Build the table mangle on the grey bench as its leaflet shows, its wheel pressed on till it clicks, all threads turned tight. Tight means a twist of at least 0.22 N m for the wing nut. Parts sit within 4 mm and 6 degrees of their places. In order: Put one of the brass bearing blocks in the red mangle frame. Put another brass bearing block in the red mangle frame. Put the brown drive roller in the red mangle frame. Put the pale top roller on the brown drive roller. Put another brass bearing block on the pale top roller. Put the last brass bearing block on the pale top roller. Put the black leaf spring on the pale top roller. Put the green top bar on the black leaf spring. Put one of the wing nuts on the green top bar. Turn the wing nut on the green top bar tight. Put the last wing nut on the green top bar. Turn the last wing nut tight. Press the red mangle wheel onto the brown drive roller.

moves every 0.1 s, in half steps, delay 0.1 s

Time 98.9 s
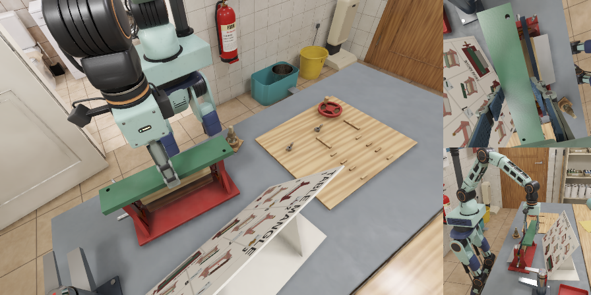C549 R461590317500600500455500589055e449482396

hold
hold
R490498519
R482498537
R476498547
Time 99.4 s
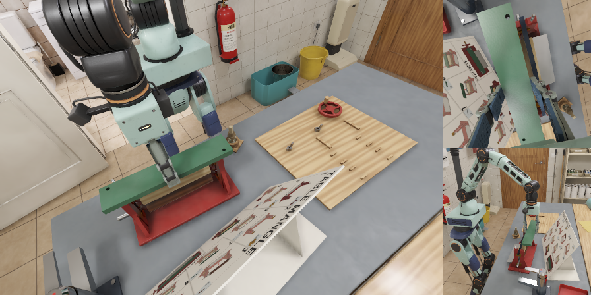C549 R459590320500600500455499589055e448480399

R476498545
R483504532
R491508516
R497514506
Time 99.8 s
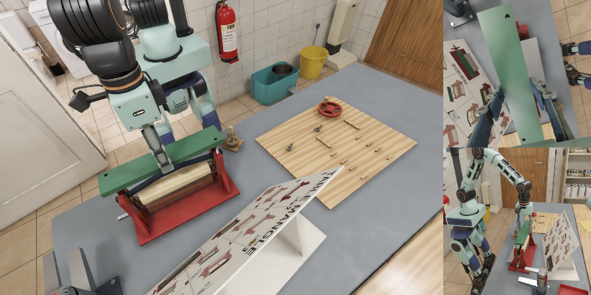C549 R455591328500600500455500589055e447476403

R499514503
R501512502
R500512500
R500518500
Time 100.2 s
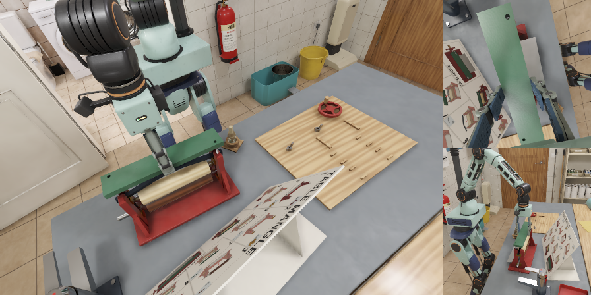C549 R455595329500600500455500589055e447478402

R500522500
R500524500
R501522502
hold
